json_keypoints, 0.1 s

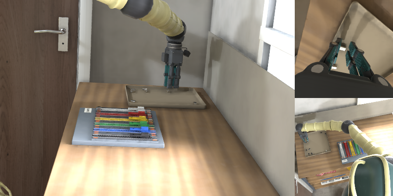R 929 -122 44, 0 0 -100, -30 -95 0, 24. Base. Camera -390 -1676 509, 59 77 -26, 80 -59 6
{"arm": {"points": [928.9, -122.2, 164.4, 935.7, -100.8, 44.5, 922.4, -143.0, 44.3]}, "base": [0.0, 0.0, 0.000]}

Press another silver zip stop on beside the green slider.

{"arm": {"points": [929.5, -121.7, 155.8, 936.4, -100.2, 35.9, 923.2, -142.4, 35.7]}, "base": [-0.1, 0.0, 0.000]}
